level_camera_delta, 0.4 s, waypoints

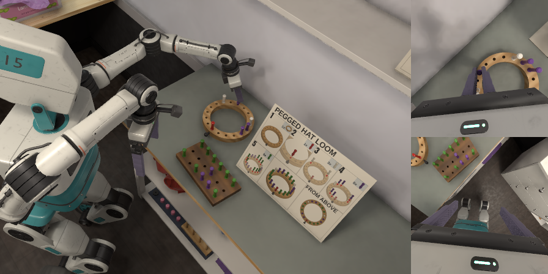R -105 862 599, 0 100 0, -19 0 -98, 128. L 234 1107 1085, 34 94 5, 12 1 -99, 14. Base. Camera 1178, 6 79 61, 100 -8 0

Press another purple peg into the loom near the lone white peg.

R500500500 L499519501500500500486 B500500500
